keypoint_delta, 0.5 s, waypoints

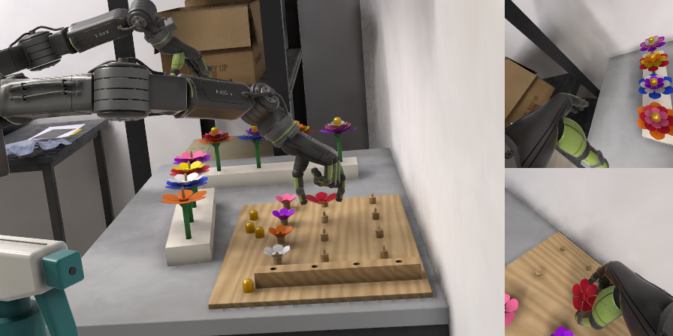R 94 419 1415, 1 100 0, 100 -1 -8, 35, tips 15 12 125, 15 80 126, 7 43 71, -9 40 63, -21 40 57. L -184 247 1926, 0 100 0, -80 0 -60, 96, tips 15 12 123, 21 -106 124, 4 -106 125, -13 -107 122, -28 -104 102. Base. Camera 482, -2 24 97, 100 10 0

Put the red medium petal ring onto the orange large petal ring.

R354419427506500480492500522t500502500i500498500m500500500r500500500l500500500 L500500500 B500500500
